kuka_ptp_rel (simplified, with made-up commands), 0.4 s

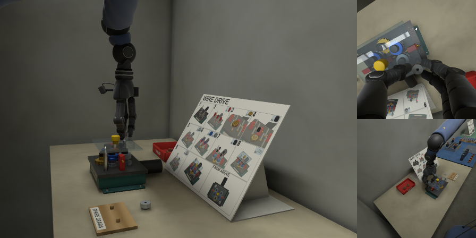R joints 120 27 -114 123 -68 17 126, 614 -61 134, 0 -1 -100, 53 85 -1, 20, tips 0 -22 176, 15 20 177, -15 21 178. Torso joints 604. Camera 341 -1029 323, 44 89 -14, 90 -44 3

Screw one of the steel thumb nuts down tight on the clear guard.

PTP_REL {A1 1.25, A2 -0.46, A3 -1.75, A4 -0.14, A5 1.71, A6 0.33, A7 -40.03}
GRIP(19.1)
